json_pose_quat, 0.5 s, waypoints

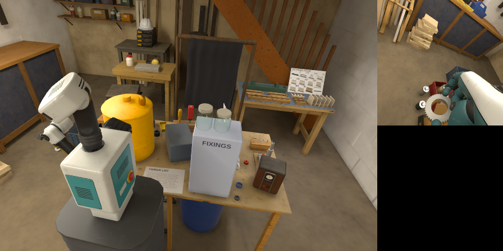R 436 -278 243, 0 0 -100, 91 -42 0, 28, tips 16 18 107, 17 77 108, 7 45 62, -10 43 56, -22 42 51. Base. Camera -383 452 1038, 12 -81 -57, -98 -19 5
{"arm": {"position": [0.436, -0.278, 0.243], "rotation": [0.001, 0.842, 0.540, 0.001], "gripper": 0.028, "thumb": [0.016, 0.018, 0.107], "index": [0.017, 0.077, 0.108], "middle": [0.007, 0.045, 0.062], "ring": [-0.010, 0.043, 0.056], "little": [-0.022, 0.042, 0.051]}, "base": [0.000, 0.000, 0.000]}

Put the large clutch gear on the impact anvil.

{"arm": {"position": [0.438, -0.278, 0.243], "rotation": [0.000, 0.842, 0.540, 0.001], "gripper": 0.013, "thumb": [0.017, 0.026, 0.105], "index": [0.018, 0.067, 0.105], "ring": [-0.011, 0.043, 0.055], "little": [-0.021, 0.041, 0.051]}, "base": [-0.137, 0.013, -0.004]}
